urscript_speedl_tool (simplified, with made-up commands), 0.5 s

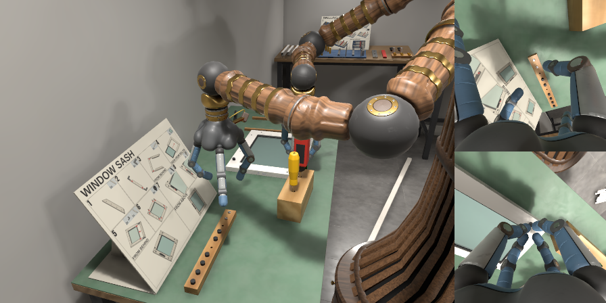R 222 584 1062, 0 100 0, -50 0 -87, 12, tips 0 -12 179, 19 0 179, 0 20 179, -19 0 179. L -45 506 826, 0 100 1, 100 0 4, 65, tips 0 49 179, 146 0 157, 0 -36 167, -143 0 160. Base. Camera 653, -3 46 89, 100 6 0

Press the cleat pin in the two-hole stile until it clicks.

right: speedl(in_tool([0.000, 0.000, 0.000, 0.00, 0.00, 0.00]), a=5)
right: rq_move(255)
right: set_thumb([0.000, 0.009, 0.000])
right: set_index([-0.016, 0.001, -0.001])
right: set_middle([0.000, -0.015, -0.002])
right: set_ring([0.016, -0.002, -0.001])
left: speedl(in_tool([-0.158, -0.035, 0.158, 0.01, 0.01, -0.02]), a=5)
left: rq_move(215)
left: set_thumb([0.000, -0.035, -0.028])
left: set_index([0.000, 0.000, 0.000])
left: set_middle([0.000, 0.019, -0.001])
left: set_ring([0.000, 0.000, 0.000])
set_base([0.000, 0.000, 0.000])
